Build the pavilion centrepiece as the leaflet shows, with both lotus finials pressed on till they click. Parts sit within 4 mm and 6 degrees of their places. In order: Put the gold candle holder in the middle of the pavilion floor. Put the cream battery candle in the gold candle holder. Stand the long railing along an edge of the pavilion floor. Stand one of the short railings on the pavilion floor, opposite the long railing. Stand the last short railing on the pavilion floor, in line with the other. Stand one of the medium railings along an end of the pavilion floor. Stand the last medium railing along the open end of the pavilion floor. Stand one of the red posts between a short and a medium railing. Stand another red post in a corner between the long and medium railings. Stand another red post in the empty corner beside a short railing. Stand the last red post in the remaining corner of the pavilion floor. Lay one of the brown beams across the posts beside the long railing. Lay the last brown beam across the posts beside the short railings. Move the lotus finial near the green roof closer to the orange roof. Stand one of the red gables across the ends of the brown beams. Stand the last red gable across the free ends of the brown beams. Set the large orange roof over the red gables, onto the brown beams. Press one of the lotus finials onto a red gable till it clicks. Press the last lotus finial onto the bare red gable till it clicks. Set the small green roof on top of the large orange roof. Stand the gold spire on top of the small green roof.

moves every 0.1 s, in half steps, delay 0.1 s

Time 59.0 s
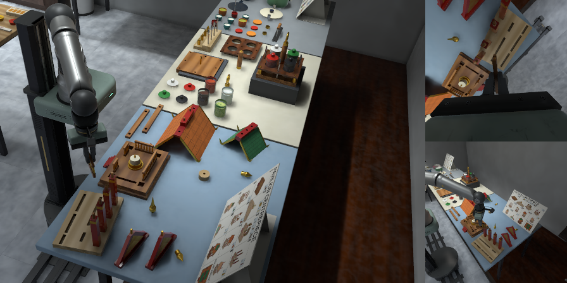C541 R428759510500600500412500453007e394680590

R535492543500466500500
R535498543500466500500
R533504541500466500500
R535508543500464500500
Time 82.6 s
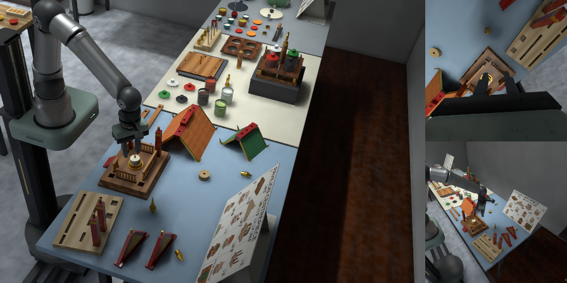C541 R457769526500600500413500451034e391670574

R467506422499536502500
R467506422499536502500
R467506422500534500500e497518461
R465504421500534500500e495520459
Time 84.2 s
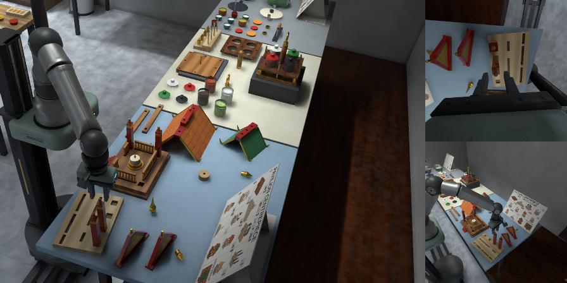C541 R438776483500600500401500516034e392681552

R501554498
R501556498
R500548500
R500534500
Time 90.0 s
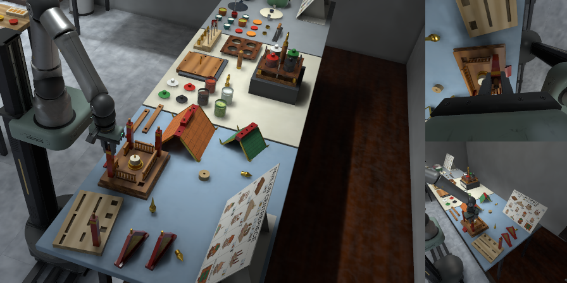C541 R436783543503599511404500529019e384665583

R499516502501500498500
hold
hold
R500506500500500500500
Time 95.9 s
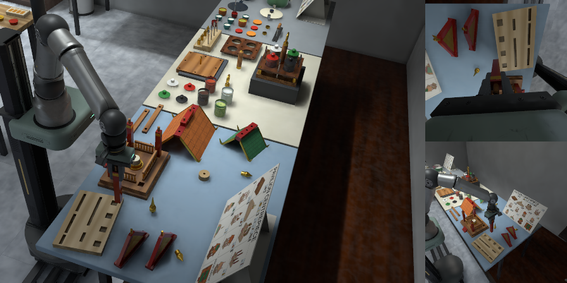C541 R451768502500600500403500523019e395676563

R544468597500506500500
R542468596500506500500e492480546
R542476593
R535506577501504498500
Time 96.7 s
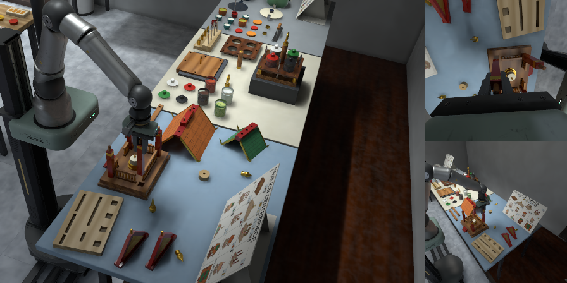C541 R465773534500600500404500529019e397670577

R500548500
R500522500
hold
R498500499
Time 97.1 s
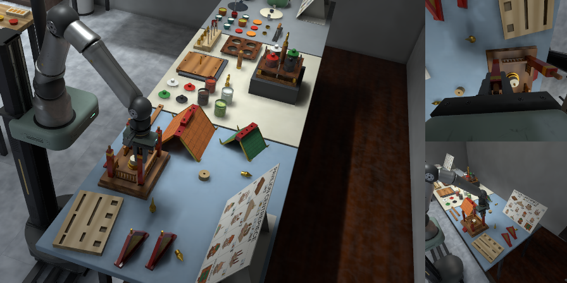C541 R465782534500600499404500529019e401673574

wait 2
R500500500
R500504500
R500512500
R500520500
R500522500
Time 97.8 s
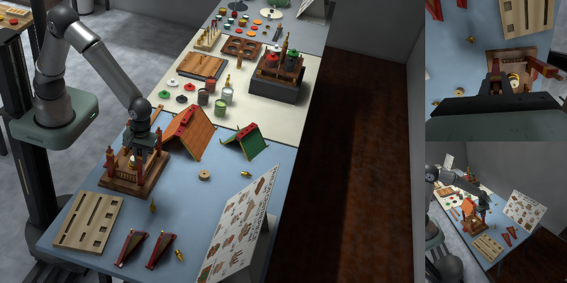C541 R465783534500600500404500529019e401673573

R500524500
R500526500
R500522500
hold
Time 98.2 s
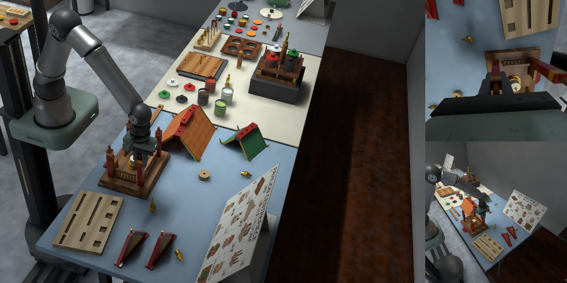C541 R465788534500600500404500529019e404674571

hold
hold
R500502500499500502515
hold
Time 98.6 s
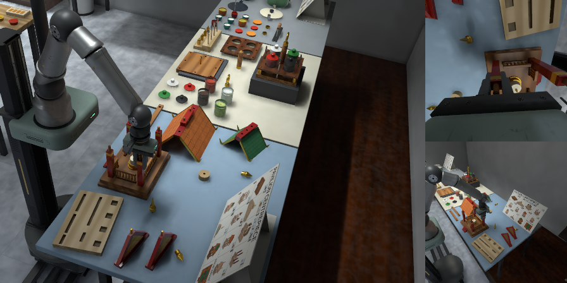C541 R465789534500600499404500529019e404675571

hold
hold
R502496501
R502476501
R500450500
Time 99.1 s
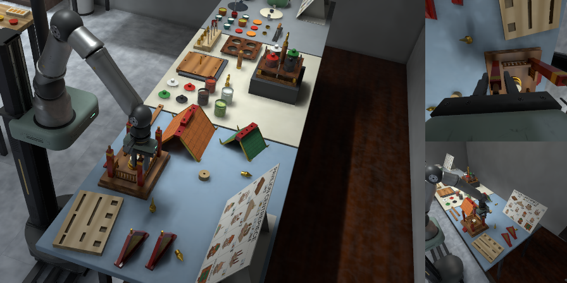C541 R465789534500600499404500529034e404675571

R498422499
R499408504
R497420529
R493442554
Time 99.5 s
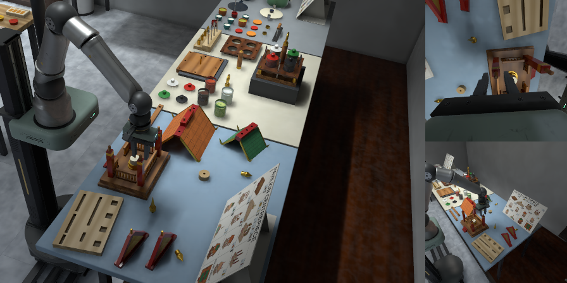C541 R465774534500600499404500529034e399670577

R488472579
R485496598502502501506
R486506606
R485508608
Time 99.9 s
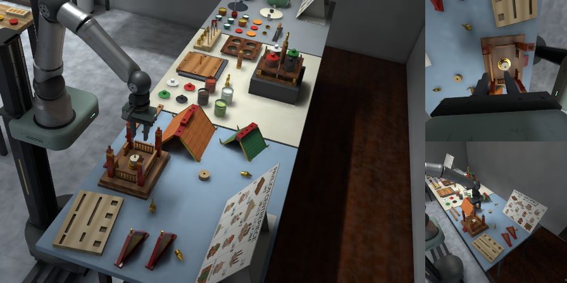C541 R462767550500600499404500530041e392666588

R483508606
R485508608501500498500
R485514605
R484522602
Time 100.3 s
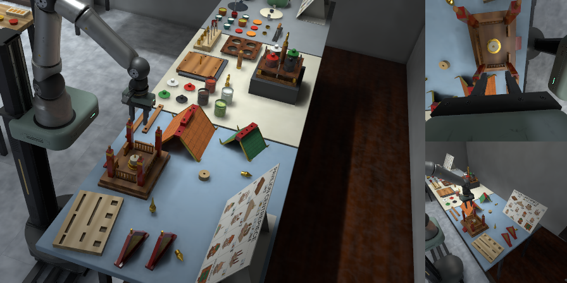C541 R459768574500600499405500530040e385663598

R487538596
R488556589
R488568582502502501500
R490570580
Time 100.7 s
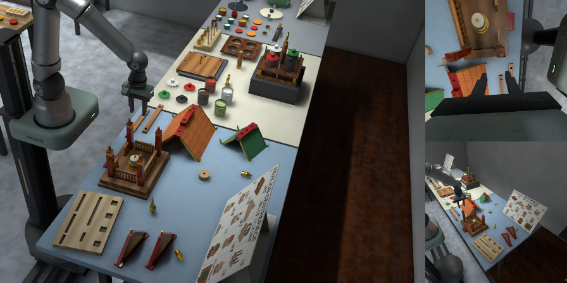C541 R456777595500600499405500530040e384663602

R490570580e550512487
R488570579e557516488
R488572579e568520497
R490572580501500498500e575524511
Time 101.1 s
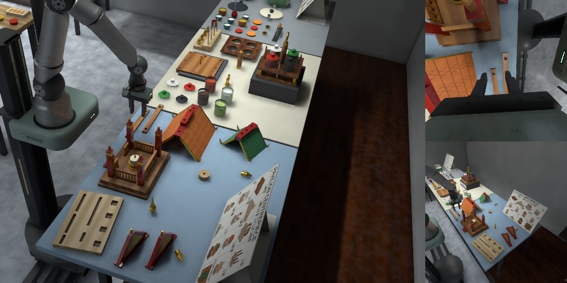C541 R453792613499600499405500531040e395665600

R489570575e574528521
R490566565
R495554540
R499540517
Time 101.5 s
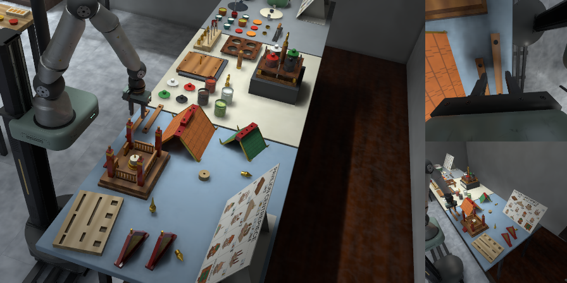C541 R450808629500600500405500531040e412671604

R499520504
R500506500
hold
hold
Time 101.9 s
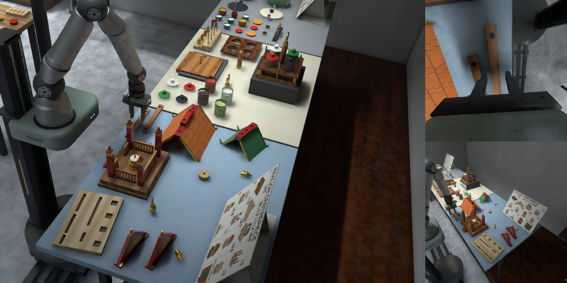C541 R450813631500600500405500531040e417674607

R502514501
R503530503
R504532501
R500524500
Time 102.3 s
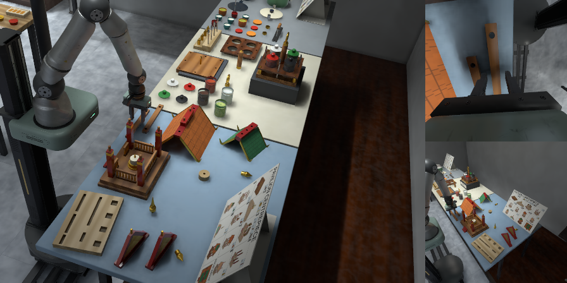C541 R451817632500600500405500531040e420676609

R500516500
R500510500e506504515
hold
hold
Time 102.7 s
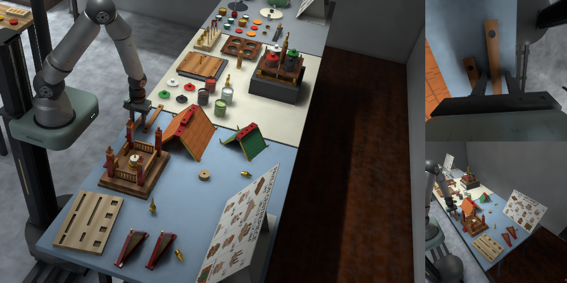C541 R451821631500600500405500531040e423678611

hold
R500500500500500500460
hold
hold
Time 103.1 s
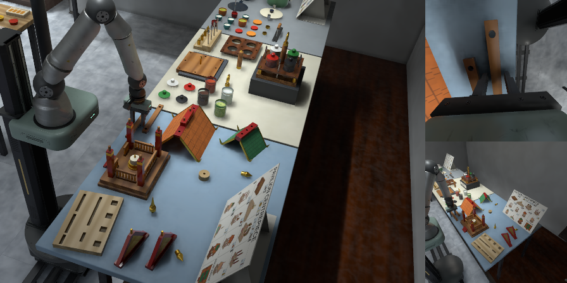C541 R451821632500600500405500531021e423678612

hold
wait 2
R500478500
R500452497
R502430488
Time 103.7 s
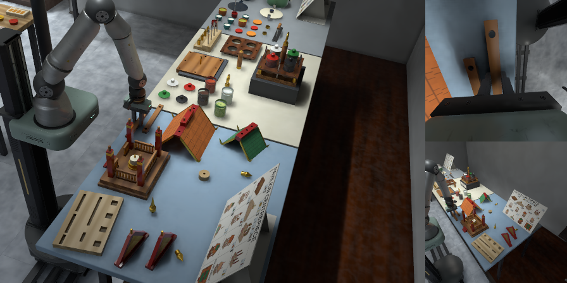C541 R451819632500600500405500531021e422677611

R505416478
R508406472
R509404468
R509404468
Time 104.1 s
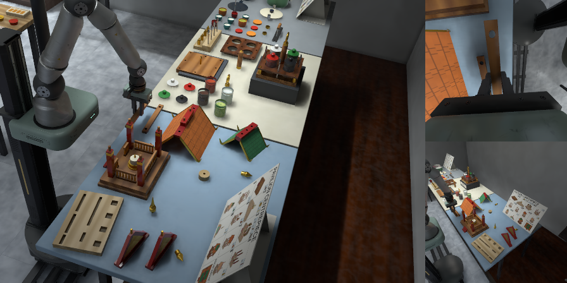C541 R452801627501600500405500531021e405668604

R509404468
R508406465
R511410462
R517428443
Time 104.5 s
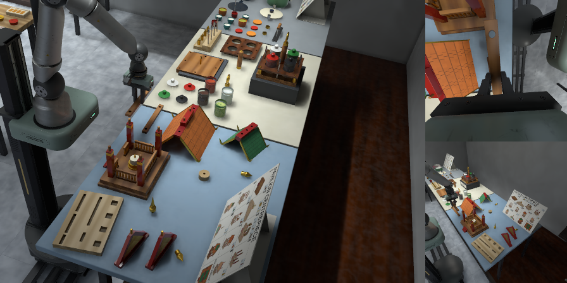C541 R454780620500600500405500531021e386663605

R521452423
R524476407
R525492403
R526498401
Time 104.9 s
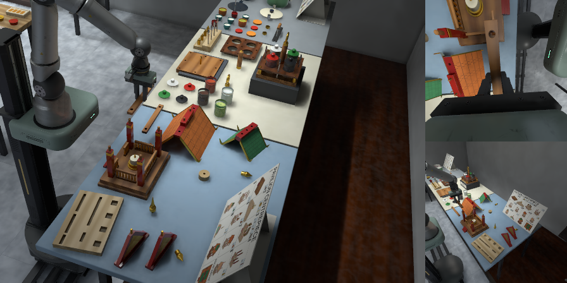C541 R458768605500600500405500531021e381662605

R527498400498498499500
R524498400
R526498401
R526498401
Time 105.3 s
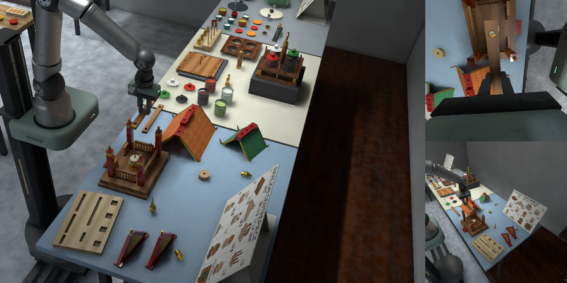C541 R464767583500600500405500530021e387663599

R526498401
R524500407
R520506420e529516454
R514518449e523514464
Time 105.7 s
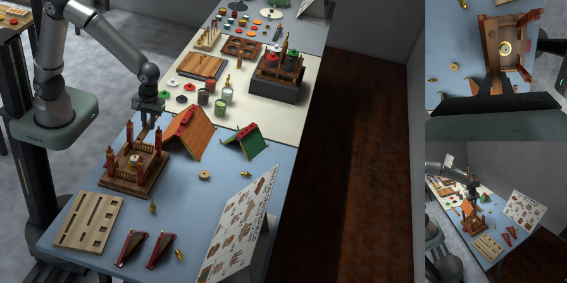C541 R469767561500600500405500530021e395666591

R507524477
R501516496
R498506499
hold
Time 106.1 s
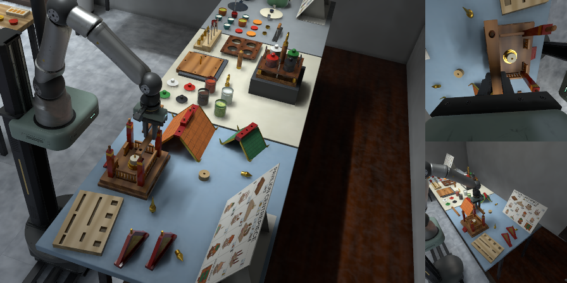C541 R471771554500600500405500530021e398668585

hold
R502508501
R500516500499498502500
R500524500
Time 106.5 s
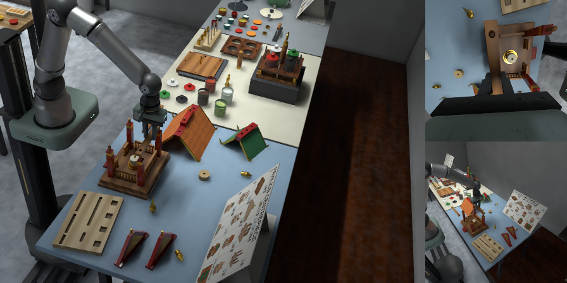C541 R471772554500600500405501530021e399668585

R500526500
R500528500
R500526500
R500516500
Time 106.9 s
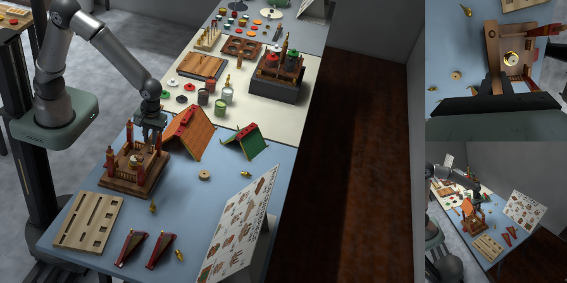C541 R471778554500600499404500529021e401670584

hold
hold
hold
R500502500500500500515
hold
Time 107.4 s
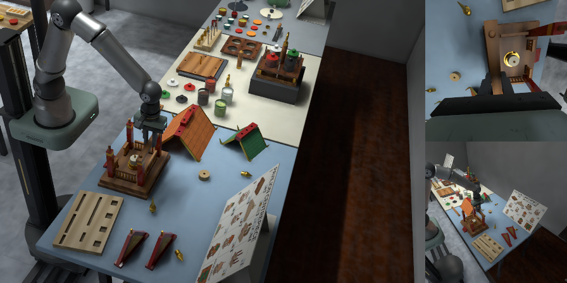C541 R471779554500600500404500529021e402670583

hold
hold
R500486500
R500464500
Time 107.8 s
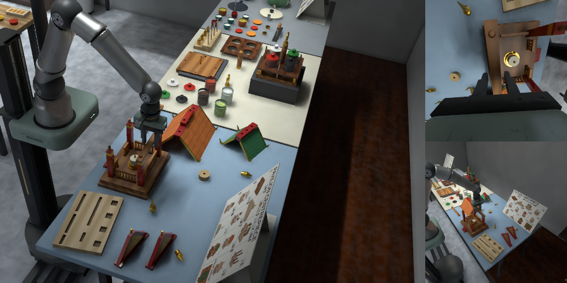C541 R471780554500600500404500529036e402670583

R499454520
R499456551
R497468578
R494482594
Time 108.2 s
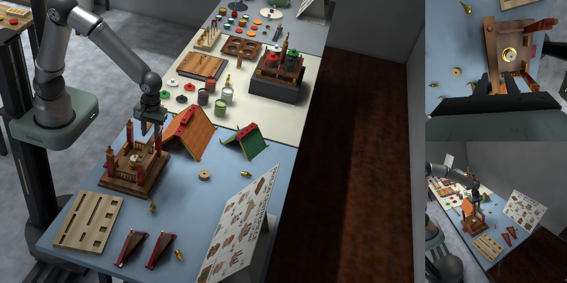C541 R471771559500600499404500529036e398668588

R494498603500500500504
R494510603
R494524597
R495542593
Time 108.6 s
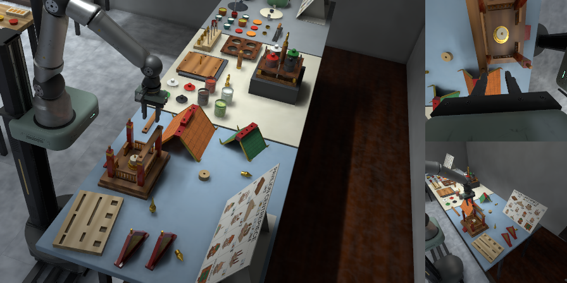C541 R470770581500600499404500529040e393665596

R496556588
R496560585
R494558587
R494558587
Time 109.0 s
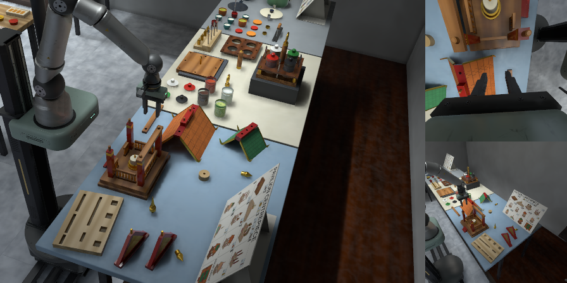C541 R468781601500600499404500529040e398666599

R497556587
R496558585503498500500e551520511
R494558587e554522517
R494558587e555526531
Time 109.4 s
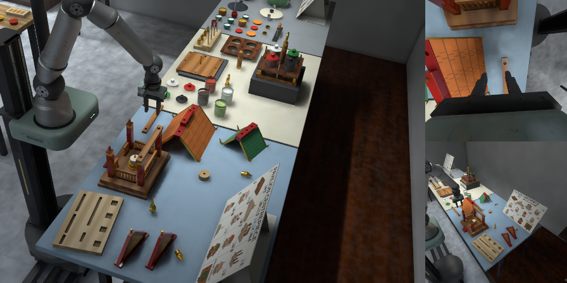C541 R467794620500600500404500529040e408670602

R496556583e554528538
R496556576e552530541
R498552556e543528536
R500542528e532524524
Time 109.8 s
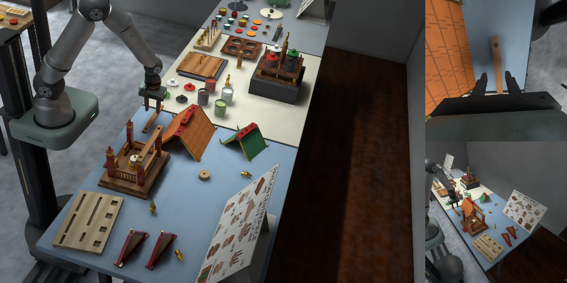C541 R466807638500600500404500528040e420676610

R499528510e519514511
Re509506502
hold
hold
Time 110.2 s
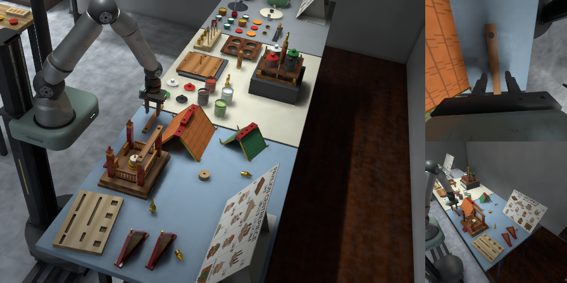C541 R466813642500600500404500528040e425679613

hold
R503516500
R504532498
R504534501
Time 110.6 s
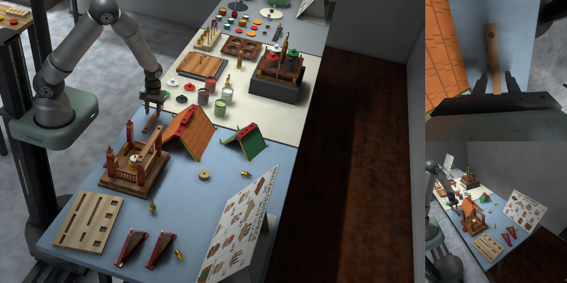C541 R466815642500600500404500528040e426680613

R500526500
R500516500498498499500
R500508500
R500502500500500500500
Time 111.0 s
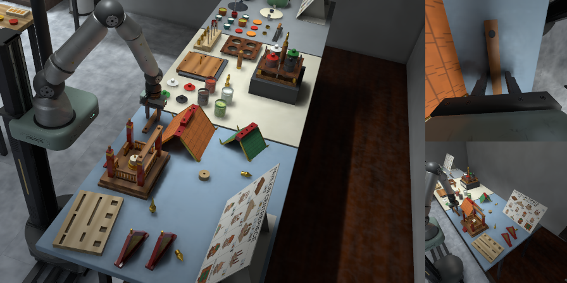C541 R466820642500600500404500527040e430683616

hold
hold
R500500500500500500460
hold
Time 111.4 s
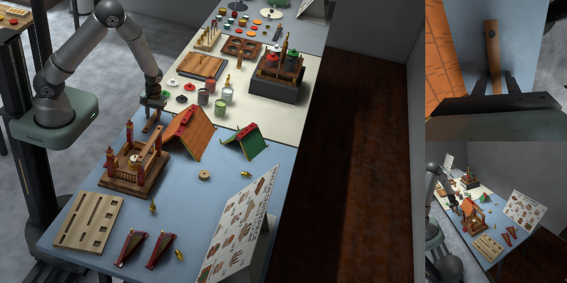C541 R466821642500600500404500528040e430683616

hold
hold
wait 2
R500476500
R498450496
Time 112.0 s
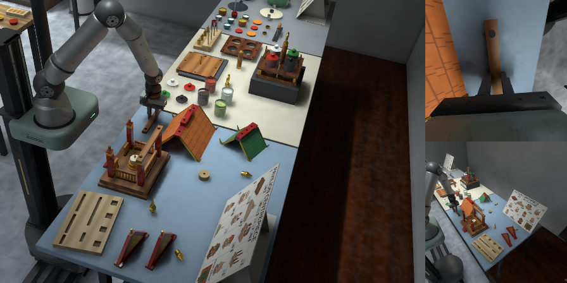C541 R466820642500600500404500528021e430683616

R492428478
R488416461
R485410450
R481410445
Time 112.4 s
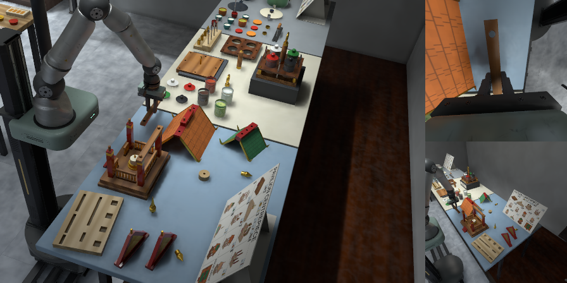C541 R465803636501600500404501528021e418675610

R483410443
R484410445
R481412445
R481414442
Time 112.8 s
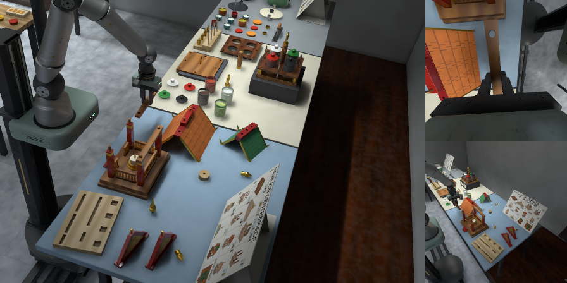C541 R461784624500600500404500528021e398666605

R479424432499502502500
R476440420
R473466409
R469486400
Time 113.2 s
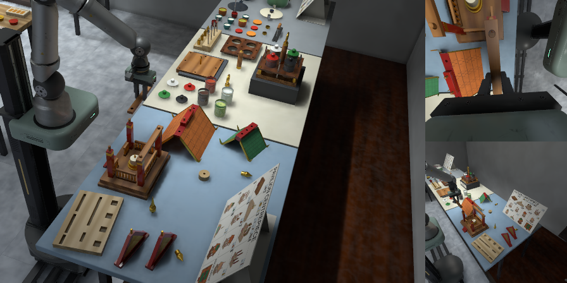C541 R456768607500600500404500528021e380662606

R469496398
R470496396
R467496396
R467498396500502500500
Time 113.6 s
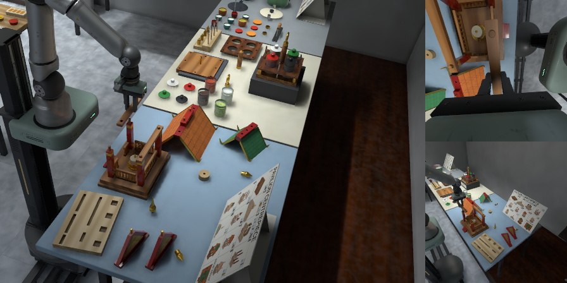C541 R449767585500600500404500529021e375662606

R471500402
R474504413
R483516443
R492526475
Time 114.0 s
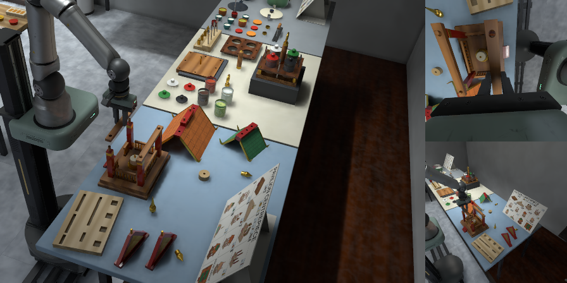C541 R443768565500600501404500529021e376662603

R498520493
hold
hold
hold
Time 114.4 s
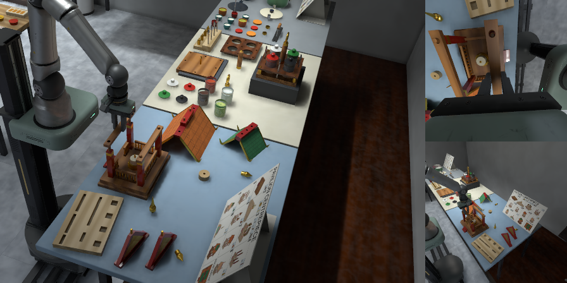C541 R442771563500600500404500529021e378662601

R500508500
R500518500501500498500
R500524500
R500524500
